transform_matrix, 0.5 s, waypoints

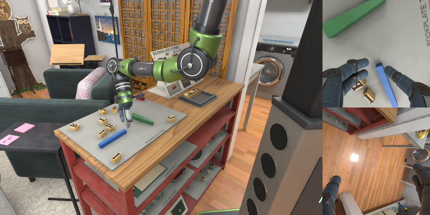R 412 -329 222, 59 -19 -78, 75 -24 62, 126, tips 0 -75 146, 12 74 147, -12 74 147. L 264 527 65, 6 4 -100, -94 -34 -7, 28, tips 0 23 145, 12 -22 147, -12 -22 147. Base. Camera -462 428 527, 87 -7 -48, -8 -100 0
right matrix: 0.309 0.746 0.590 0.412 0.951 -0.243 -0.192 -0.329 0.000 0.620 -0.784 0.222; gripper: 0.126; thumb: 0.000 -0.075 0.146; index: 0.012 0.074 0.147; middle: -0.012 0.074 0.147
left matrix: 0.343 -0.937 0.063 0.264 -0.939 -0.341 0.041 0.527 -0.017 -0.073 -0.997 0.065; gripper: 0.028; thumb: 0.000 0.023 0.145; index: 0.012 -0.022 0.147; middle: -0.012 -0.022 0.147
base: 0.000 0.000 0.000

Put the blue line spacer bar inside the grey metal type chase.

right matrix: 0.310 0.746 0.590 0.412 0.951 -0.243 -0.192 -0.329 0.000 0.620 -0.784 0.222
left matrix: 0.723 -0.688 0.070 0.215 -0.691 -0.714 0.118 0.576 -0.031 -0.134 -0.991 0.065; index: 0.012 -0.022 0.146; middle: -0.012 -0.023 0.147
base: 0.000 0.000 -0.001
